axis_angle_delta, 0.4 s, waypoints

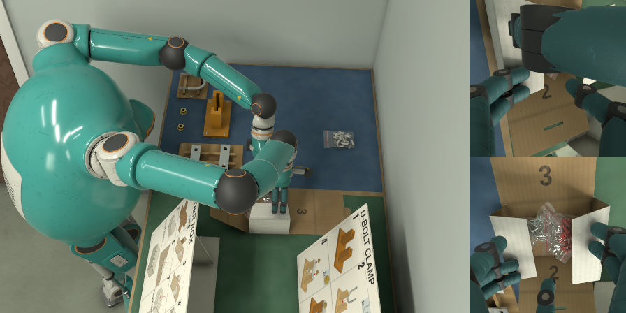R 422 -336 97, 5 5 -100, -54 -84 -7, 93, tips 0 -56 146, 12 55 147, -12 55 147. L 392 -280 98, -22 -35 -91, -49 -77 41, 40, tips 0 29 146, 12 -28 147, -12 -28 146. Base. Camera -184 -1197 1557, 30 55 -78, 88 -48 0

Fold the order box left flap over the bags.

right position: 0.1 0.2 -1.0; rotation: -0.82 0.57 0.00 3.7; gripper: 9.2; thumb: 0.0 0.0 0.0; index: 0.0 0.0 0.0; middle: 0.0 0.0 0.0
left position: 0.0 0.0 0.0; rotation: -0.71 0.70 0.13 0.1; gripper: 4.0; thumb: 0.0 0.0 0.0; index: 0.0 -0.2 0.0; middle: 0.0 0.0 0.0
base: 0.0 0.0 0.0
